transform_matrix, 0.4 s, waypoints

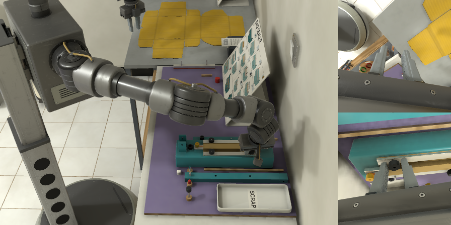R 544 -538 893, 16 39 -91, -92 39 0, 26. L 510 340 985, 0 0 -100, 99 11 0, 28. Base. Camera -154 -1331 1973, 33 68 -65, 88 -48 -6
right matrix: -0.351 -0.922 0.164 0.544 -0.835 0.387 0.390 -0.538 -0.424 0.000 -0.906 0.893; gripper: 0.026
left matrix: -0.114 0.994 0.002 0.510 0.994 0.114 0.002 0.340 0.002 0.002 -1.000 0.985; gripper: 0.028
base: 0.000 0.000 0.000

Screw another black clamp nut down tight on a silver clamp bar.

right matrix: -0.384 -0.922 0.055 0.546 -0.912 0.388 0.135 -0.538 -0.146 0.002 -0.989 0.905
left matrix: -0.114 0.994 0.002 0.510 0.994 0.114 0.001 0.341 0.001 0.002 -1.000 0.985
